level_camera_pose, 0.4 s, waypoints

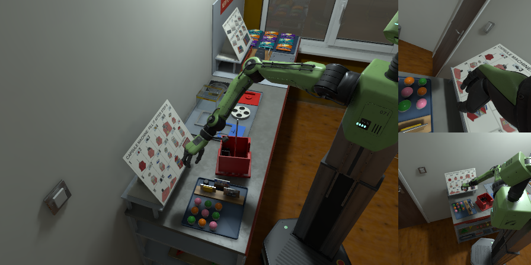R -51 991 879, -19 98 -8, -79 -20 -57, 32, tips 15 23 125, 23 70 126, 6 70 126, -10 40 66. Base. Camera 1210, -1 67 74, 100 2 0
R487748470481598492421480443032t500500500i500500500m500500500r500500500 B500500500

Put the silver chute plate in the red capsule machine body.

R488752471479597492408477468023t500507498i500496499m500496499r500500499
